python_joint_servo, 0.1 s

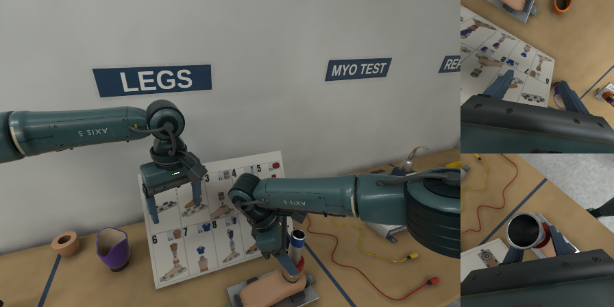R joints 91 -1 -112 70 -90 102 163, 470 -65 119, -4 -55 -83, -100 6 1, 46. L joints 105 46 -101 102 -80 89 -79, 460 205 238, -1 1 -100, -71 70 1, 88. Torso joints 399. Base. Camera 119 17 575, 87 16 -47, 19 -98 0
right.servo_j([1.593, -0.012, -1.957, 1.229, -1.574, 1.783, 2.849])
right.gripper.move(0.046)
left.servo_j([1.841, 0.797, -1.760, 1.780, -1.388, 1.552, -1.385])
left.gripper.move(0.088)
torso.move(0.399)
base.move(0.000, 0.000, 0.000)

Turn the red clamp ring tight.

right.servo_j([1.593, -0.012, -1.956, 1.230, -1.574, 1.783, 2.850])
right.gripper.move(0.060)
